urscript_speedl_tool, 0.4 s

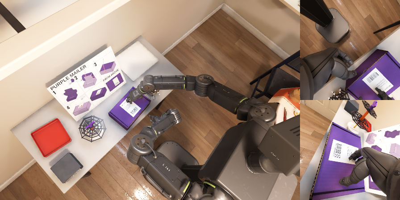R 78 1095 399, 16 98 8, -90 18 -39, 68, tips 12 2 104, 18 76 106, 2 88 104, -11 77 103, -23 77 91. L 169 1062 275, -67 56 49, -37 -82 43, 18, tips 12 -24 104, 17 -55 105, 4 -55 105, -10 -55 102, -24 -57 91. Base. Camera 1194, 14 93 34, 99 -15 0

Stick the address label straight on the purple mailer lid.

speedl(in_tool([0.055, 0.090, -0.021, 0.00, 0.00, 0.00]), a=5) # right
rq_move(70) # right
set_thumb([0.000, 0.000, 0.000]) # right
set_index([0.000, 0.000, 0.000]) # right
set_middle([0.003, -0.012, -0.002]) # right
set_ring([0.000, 0.000, 0.000]) # right
set_little([0.000, 0.000, 0.000]) # right
speedl(in_tool([-0.001, 0.000, 0.000, 0.00, 0.00, 0.00]), a=5) # left
rq_move(197) # left
set_thumb([0.000, 0.000, 0.000]) # left
set_index([0.000, 0.000, 0.000]) # left
set_middle([0.000, 0.000, 0.000]) # left
set_ring([0.000, 0.000, 0.000]) # left
set_little([0.000, 0.000, 0.000]) # left
set_base([0.000, 0.000, 0.000])
